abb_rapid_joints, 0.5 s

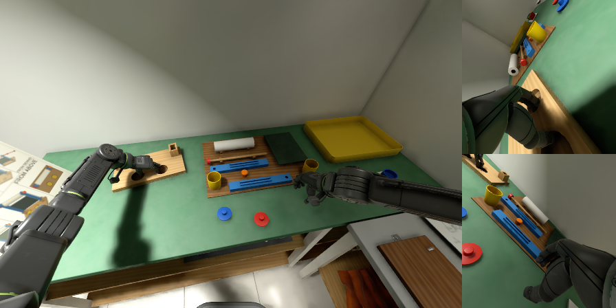R joints 83 73 -106 129 41 -50 60, 451 -235 123, 0 0 -100, 97 26 0, 45, tips 12 11 105, 17 68 105, 4 68 105, -11 68 102, -23 71 92. L joints 46 37 -35 45 87 -63 -94, 621 359 18, 25 9 -96, -34 94 0, 40, tips 13 -11 105, 20 -64 105, 5 -64 105, -8 -34 48, -18 -34 43. Torso joints 711. Base. Head 0 45. Camera 137 0 624, 70 0 -71, 0 -100 0
T_ROB_R: MoveAbsJ [83.1,72.6,-105.8,128.5,40.9,-50.1,59.7], vmax, fine, tool0;
T_ROB_R: g_MoveTo 44.8;
T_ROB_R: Set_thumb [12.4,10.5,104.5];
T_ROB_R: Set_index [17.3,67.9,105.1];
T_ROB_R: Set_middle [3.8,68.0,105.2];
T_ROB_R: Set_ring [-10.8,68.2,102.0];
T_ROB_R: Set_little [-23.1,70.6,91.6];
T_ROB_L: MoveAbsJ [46.3,37.3,-34.5,44.6,87.0,-63.1,-93.6], vmax, fine, tool0;
T_ROB_L: g_MoveTo 40.0;
T_ROB_L: Set_thumb [12.6,-11.1,104.6];
T_ROB_L: Set_index [19.7,-63.7,105.4];
T_ROB_L: Set_middle [4.6,-63.8,105.2];
T_ROB_L: Set_ring [-8.3,-33.9,48.4];
T_ROB_L: Set_little [-18.1,-34.0,43.4];
Set_torso [711.3];
Set_base [0.0,0.0,0.0];
Set_head [0.0,44.9];

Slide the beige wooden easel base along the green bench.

T_ROB_R: MoveAbsJ [83.1,72.7,-105.8,128.6,40.8,-50.1,59.8], vmax, fine, tool0;
T_ROB_R: g_MoveTo 44.4;
T_ROB_R: Set_thumb [12.5,10.3,104.3];
T_ROB_R: Set_index [17.2,68.1,104.9];
T_ROB_R: Set_middle [3.8,68.2,105.2];
T_ROB_R: Set_ring [-10.8,68.7,102.0];
T_ROB_R: Set_little [-23.1,69.8,91.8];
T_ROB_L: MoveAbsJ [38.8,43.1,-33.2,57.6,89.6,-66.1,-94.0], vmax, fine, tool0;
T_ROB_L: g_MoveTo 25.3;
T_ROB_L: Set_thumb [16.9,-50.1,91.6];
T_ROB_L: Set_index [18.3,-41.9,99.5];
T_ROB_L: Set_middle [4.7,-44.8,98.2];
T_ROB_L: Set_ring [-8.2,-35.4,47.0];
T_ROB_L: Set_little [-17.9,-34.1,43.0];
Set_base [-0.1,0.2,0.0];
Set_head [-0.1,45.0];
